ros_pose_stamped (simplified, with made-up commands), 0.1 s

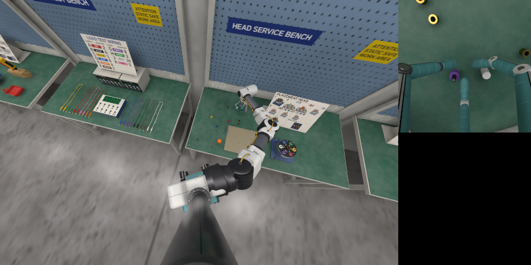R 573 -584 48, 0 0 -100, 100 9 0, 30, tips 0 -21 199, 18 10 199, -19 11 199. Base. Camera 32 -27 1179, 35 -9 -93, -26 -96 -1
pose: {position: {x: 0.5727, y: -0.5842, z: 0.0475}, orientation: {x: -0.673, y: -0.740, z: -0.001, w: 0.002}}
gripper: {position: 0.0297}
thumb: {thumb_x: 0.0000, thumb_y: -0.0213, thumb_z: 0.1991}
index: {index_x: 0.0183, index_y: 0.0104, index_z: 0.1990}
middle: {middle_x: -0.0186, middle_y: 0.0107, middle_z: 0.1994}
base: {forward: 0.0000, left: 0.0000, turn_left: 0.000}

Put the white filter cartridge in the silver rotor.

pose: {position: {x: 0.5839, y: -0.5819, z: 0.0275}, orientation: {x: -0.673, y: -0.740, z: 0.001, w: 0.000}}
thumb: {thumb_x: 0.0000, thumb_y: -0.0215, thumb_z: 0.1989}
index: {index_x: 0.0186, index_y: 0.0105, index_z: 0.1991}
middle: {middle_x: -0.0187, middle_y: 0.0109, middle_z: 0.1990}
base: {forward: 0.0001, left: 0.0000, turn_left: 0.000}
